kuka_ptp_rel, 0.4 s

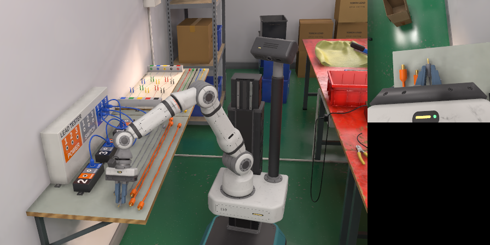R joints 42 21 91 24 53 -61, 553 -345 32, 42 5 -90, 13 -99 0, 11. Torso joints 228. Base. Camera 1663 315 897, -86 -31 -41, -31 95 -5

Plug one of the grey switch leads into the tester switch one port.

PTP_REL {A1 1.41, A2 -7.02, A3 -4.17, A4 -5.13, A5 7.49, A6 13.93}
GRIP(0.2)
